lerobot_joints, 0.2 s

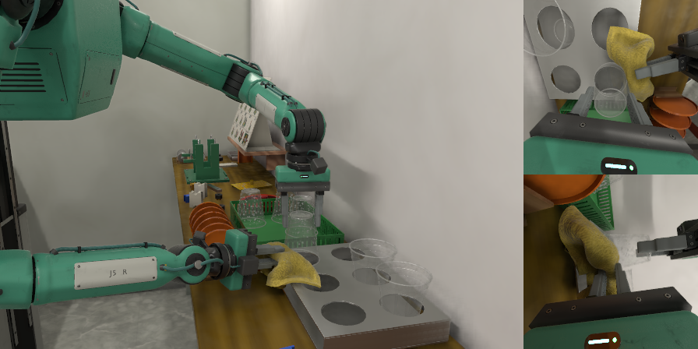R joints -18 4 -27 98 -25 0 110, 469 -3 77, 87 46 -16, 14 8 99, 16. L joints 67 22 -95 95 67 -78 164, 528 36 138, 1 0 -100, -100 3 -1, 60. Torso joints 817. Base. Camera 347 -817 452, 11 97 -23, 99 -11 0
{"right_j1.pos": -17.8, "right_j2.pos": 3.9, "right_j3.pos": -27.1, "right_j4.pos": 98.4, "right_j5.pos": -24.9, "right_j6.pos": -0.2, "right_j7.pos": 109.6, "right_grip.pos": 15, "left_j1.pos": 67.2, "left_j2.pos": 22.1, "left_j3.pos": -95.3, "left_j4.pos": 94.7, "left_j5.pos": 66.9, "left_j6.pos": -78.4, "left_j7.pos": 164.2, "left_grip.pos": 54, "t1.pos": 817.3, "forward.pos": 0.0, "left.pos": 0.0, "turn_left.pos": 0.0}

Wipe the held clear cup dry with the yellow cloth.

{"right_j1.pos": -18.0, "right_j2.pos": 3.0, "right_j3.pos": -27.9, "right_j4.pos": 99.7, "right_j5.pos": -24.9, "right_j6.pos": -2.1, "right_j7.pos": 109.1, "right_grip.pos": 9, "left_j1.pos": 67.1, "left_j2.pos": 22.0, "left_j3.pos": -95.3, "left_j4.pos": 94.5, "left_j5.pos": 67.1, "left_j6.pos": -78.2, "left_j7.pos": 164.1, "left_grip.pos": 52, "t1.pos": 817.2, "forward.pos": 0.1, "left.pos": 0.1, "turn_left.pos": 0.0}
